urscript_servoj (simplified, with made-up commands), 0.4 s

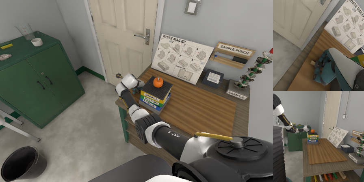R joints 36 -3 48 -36 -68 68, 601 -277 12, -1 2 -100, 54 -84 -2, 12, tips 17 27 107, 18 65 108, 6 44 68, -10 40 60, -21 40 54. Torso joints 445. Base. Head -24 49. Camera 63 -34 694, 60 -27 -76, -41 -91 0
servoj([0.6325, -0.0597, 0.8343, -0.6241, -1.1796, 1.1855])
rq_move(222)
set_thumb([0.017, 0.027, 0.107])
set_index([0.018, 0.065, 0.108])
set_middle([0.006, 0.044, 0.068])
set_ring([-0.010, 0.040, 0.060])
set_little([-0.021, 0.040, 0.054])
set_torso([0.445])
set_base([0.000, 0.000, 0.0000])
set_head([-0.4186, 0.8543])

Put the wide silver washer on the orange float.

servoj([0.6106, -0.0813, 1.0736, -0.6573, -1.3437, 1.0721])
rq_move(255)
set_thumb([0.019, 0.040, 0.102])
set_index([0.020, 0.051, 0.102])
set_middle([0.006, 0.045, 0.064])
set_ring([-0.010, 0.041, 0.058])
set_little([-0.021, 0.041, 0.052])
set_base([0.000, 0.000, 0.0002])
